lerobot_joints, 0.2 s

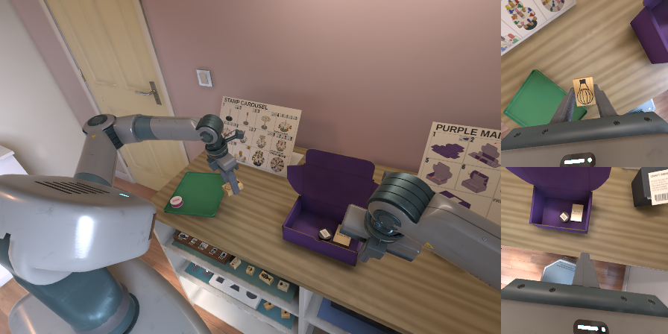R joints 101 52 -78 135 -83 90 -104, 474 -192 197, 24 14 -96, 17 -98 -10, 0. L joints 101 58 -97 120 90 -84 46, 547 298 102, 13 -3 -99, -26 -96 0, 44. Torso joints 660. Base. Camera 75 -257 755, 57 54 -62, 63 -77 -10
{"right_j1.pos": 101.4, "right_j2.pos": 51.8, "right_j3.pos": -77.8, "right_j4.pos": 135.2, "right_j5.pos": -83.2, "right_j6.pos": 90.1, "right_j7.pos": -104.4, "right_grip.pos": 0, "left_j1.pos": 101.4, "left_j2.pos": 58.3, "left_j3.pos": -97.1, "left_j4.pos": 120.1, "left_j5.pos": 90.5, "left_j6.pos": -83.8, "left_j7.pos": 46.4, "left_grip.pos": 34, "t1.pos": 660.3, "forward.pos": 0.0, "left.pos": 0.0, "turn_left.pos": 0.0}

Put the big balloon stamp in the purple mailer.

{"right_j1.pos": 101.2, "right_j2.pos": 51.9, "right_j3.pos": -77.9, "right_j4.pos": 135.3, "right_j5.pos": -83.4, "right_j6.pos": 89.9, "right_j7.pos": -104.4, "right_grip.pos": 0, "left_j1.pos": 100.5, "left_j2.pos": 48.5, "left_j3.pos": -96.9, "left_j4.pos": 118.5, "left_j5.pos": 89.6, "left_j6.pos": -83.8, "left_j7.pos": 60.5, "left_grip.pos": 33, "t1.pos": 662.1, "forward.pos": -0.2, "left.pos": 0.0, "turn_left.pos": 0.0}
